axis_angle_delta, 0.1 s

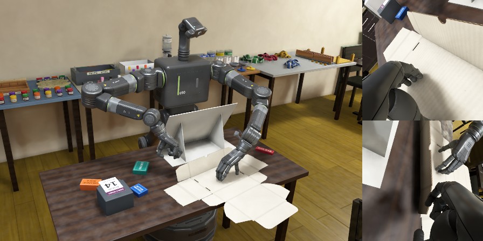R 370 -271 92, 17 -22 -96, 40 91 -14, 28, tips 16 17 107, 16 76 107, 6 44 75, -10 40 67, -21 39 60. L 512 -20 16, 6 -1 -100, 12 99 0, 89, tips 19 4 125, 20 -100 125, 3 -101 124, -12 -99 122, -28 -99 105. Base. Camera 1576 -886 885, -80 45 -40, 48 88 3

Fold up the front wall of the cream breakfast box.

right position: 1.1 -0.5 -0.4; rotation: 0.03 -0.03 1.00 2.0; thumb: 0.1 0.0 0.0; index: 0.0 0.0 0.0; middle: 0.0 0.0 0.0; ring: 0.0 0.0 0.0; little: 0.0 0.0 0.0
left position: -0.2 0.7 -1.8; rotation: 0.92 0.22 -0.33 1.5; gripper: 8.6; thumb: -0.4 -0.1 0.0; index: 0.1 0.2 0.1; middle: 0.1 0.2 0.2; ring: 0.0 0.0 0.0; little: 0.1 0.0 0.0
base: 0.0 0.0 0.0
